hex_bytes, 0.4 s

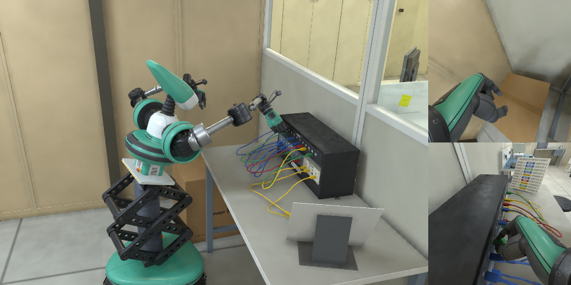R 385 822 1975, 59 80 11, 13 4 -99, 0, tips 11 39 123, 15 61 125, 7 45 63, -10 43 56, -22 42 51. L -67 813 2359, 21 98 -8, -35 0 -94, 14, tips 15 -27 124, 15 -68 126, 6 -43 74, -10 -40 66, -21 -39 59. Base. Camera 1776, 0 41 91, 100 0 0

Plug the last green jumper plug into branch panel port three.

81B7F182080B7F5832FFF800800800800800800800800800800800800800800800800800800800800800DB0800800800800800800800800800800800800800800800804800801
